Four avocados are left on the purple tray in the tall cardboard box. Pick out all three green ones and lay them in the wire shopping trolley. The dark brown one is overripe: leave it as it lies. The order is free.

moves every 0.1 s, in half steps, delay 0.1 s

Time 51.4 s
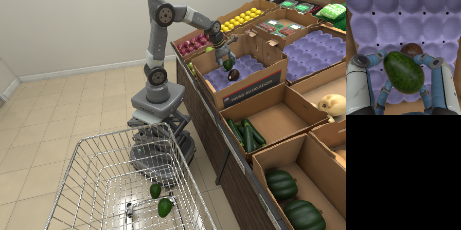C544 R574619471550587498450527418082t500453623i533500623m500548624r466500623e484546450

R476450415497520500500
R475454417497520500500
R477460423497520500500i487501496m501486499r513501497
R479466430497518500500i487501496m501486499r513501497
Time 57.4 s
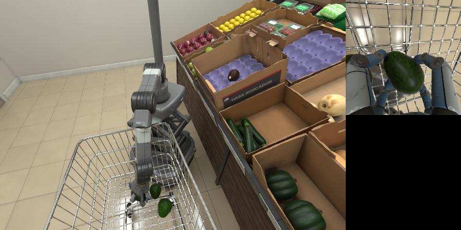C544 R448714327475597494418482554084t500452623i534500623m500549623r464500623e466607376

Rt500489500i516500500m500509500r483500500
Ri522500499m500512499r478500499
Rt500497500i517500500m500507500r484500500
Rm500499500r493500500
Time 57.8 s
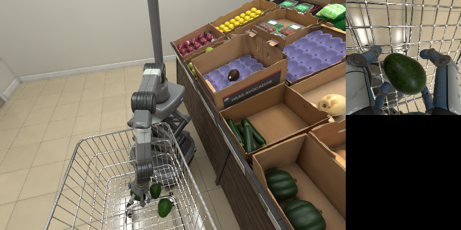C544 R448714327475597494418482554104t500442623i550500623m500559623r448500623e466607376

Rm500496500r499500500
Rm500496500
hold
hold
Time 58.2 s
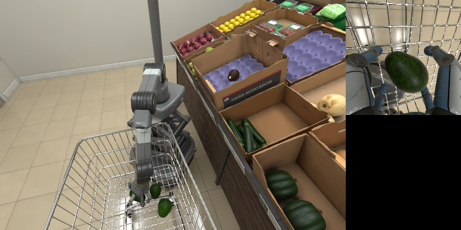C544 R448714327475597494418482554099t500444623i556500623m500556623r444500623e466607376

hold
hold
hold
R500498503
hold
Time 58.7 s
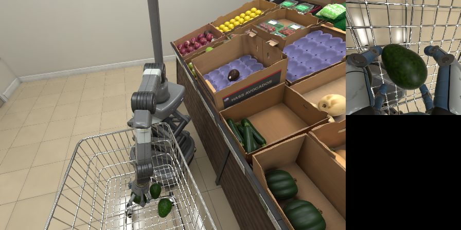C544 R448714327475597494418482554099t500444623i556500623m500556623r445500623e466607376

hold
hold
R503478503
R504456504
R504434504499500499500
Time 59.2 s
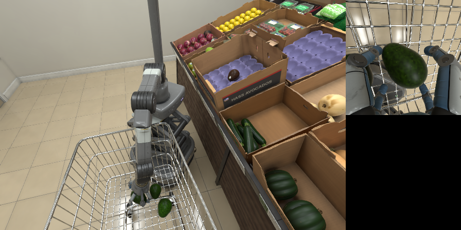C544 R448713328475597494418482554099t500444623i556500623m500556623r445500623e466605376

R506418505496500499500
R505404507491498498500
R502396507490498496500
R499394507488498495500
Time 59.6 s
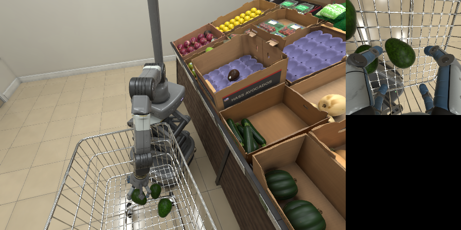C544 R450696328476596490417485554099t500444623i556500623m500556623r445500623e467590380

R498394509487498497500
R499394507487498497500
R499394507487498497500
R498394506487498497500
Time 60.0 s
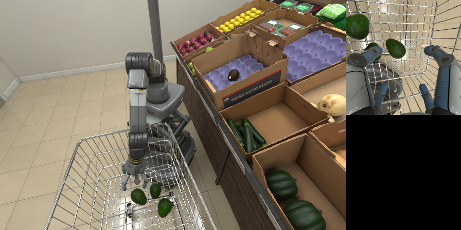C544 R450673329479596480416493554099t500444623i556500623m500556623r445500623e466571391

R498394506487498497500
R499394507486498495500
R499394507486498495500t500494500i506500500m500506500r493500500
R498394506487498497500t500483500i517500500m500517500r483500500
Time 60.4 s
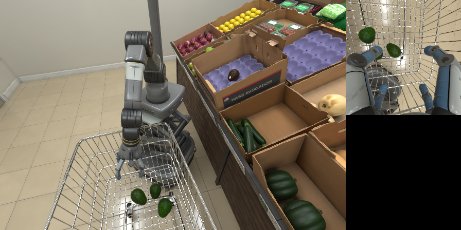C544 R449650330482593469415501553099t500444623i556500623m500556623r445500623e466558404

R498394506487500497500
R498394506487500497500t500491500
R499396507488498495500
R499400504488498495500
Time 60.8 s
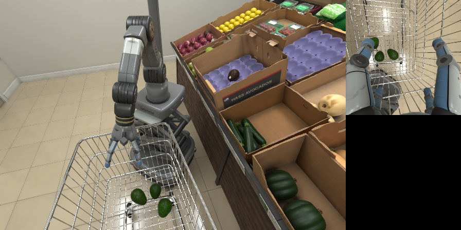C544 R449627331485590459415509552126t500428623i572500623m500573623r428500623e467550418

R499406504488500495500
R499416504491500495500
R499430504493500496500
R499444501493500496500
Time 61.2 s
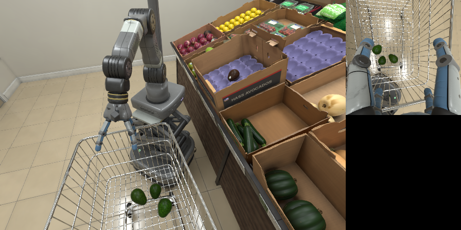C544 R449607332488587452415516550126t500428623i573500623m500573623r427500623e468547426

R499458501
R499476501499500499500
R500492500499500499500
hold
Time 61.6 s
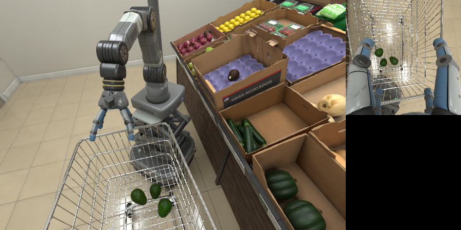C544 R449598333490585449415519549126t500428623i573500623m500573623r427500623e468547429

hold
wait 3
R499500499
hold
hold
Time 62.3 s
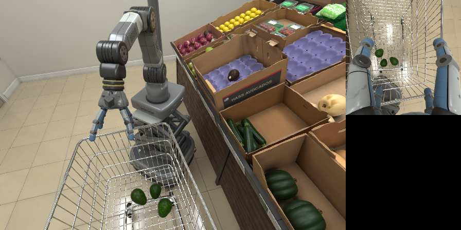C544 R449598332490585449415520549126t500428623i573500623m500573623r427500623e468547429

hold
hold
hold
hold
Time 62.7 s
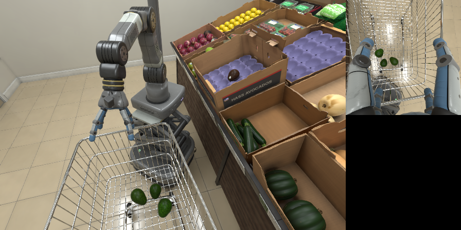C544 R449598332490585449415520549126t500428623i573500623m500573623r427500623e468547429

hold
hold
hold
hold
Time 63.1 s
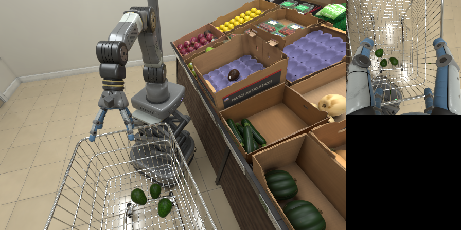C544 R449598332490585449415520549126t500428623i573500623m500573623r427500623e468547429

done
